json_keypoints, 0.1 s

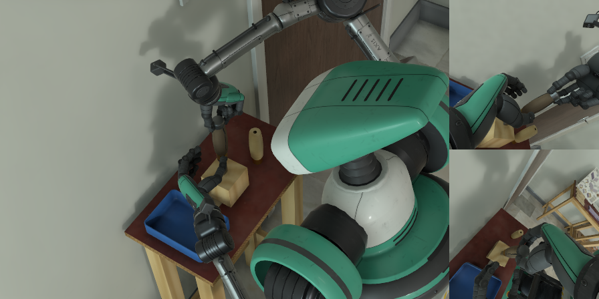R 471 -49 251, -2 17 -99, 5 -98 -17, 22, tips 17 29 123, 23 66 125, 6 66 124, -10 40 64, -21 39 58. L 463 2 189, 19 -98 0, -98 -19 -1, 48, tips 15 -15 124, 21 -78 126, 4 -79 125, -12 -79 122, -27 -81 109. Base. Camera -262 740 1493, 42 -46 -78, -80 -59 -9
{"right": {"points": [472.7, -69.5, 369.6, 469.7, -28.8, 254.9, 471.9, -69.9, 247.8], "thumb": [17.4, 29.0, 123.3], "index": [23.2, 65.7, 124.5], "middle": [5.9, 65.9, 124.3], "ring": [-10.1, 40.3, 63.8], "little": [-21.4, 39.2, 57.9]}, "left": {"points": [439.7, 119.6, 188.6, 429.3, -4.7, 188.5, 496.2, 8.4, 188.9], "thumb": [15.3, -15.2, 124.1], "index": [21.0, -77.9, 125.5], "middle": [4.1, -78.6, 124.9], "ring": [-12.4, -78.9, 121.7], "little": [-27.5, -80.6, 109.2]}, "base": [0.0, 0.0, 0.000]}

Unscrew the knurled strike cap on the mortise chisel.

{"right": {"points": [481.9, -67.7, 370.3, 464.3, -39.6, 254.2, 477.4, -61.7, 249.8], "thumb": [16.4, 51.0, 116.3], "index": [22.4, 56.5, 122.1], "middle": [5.9, 55.5, 120.9], "ring": [-10.1, 40.3, 60.8], "little": [-20.4, 40.2, 54.9]}, "left": {"points": [439.6, 119.1, 189.0, 429.2, -5.3, 188.8, 496.2, 7.9, 189.3], "thumb": [15.3, -15.5, 124.2], "index": [20.9, -78.1, 125.6], "middle": [4.1, -79.1, 125.3], "ring": [-12.4, -78.5, 121.6], "little": [-27.4, -80.5, 109.2]}}
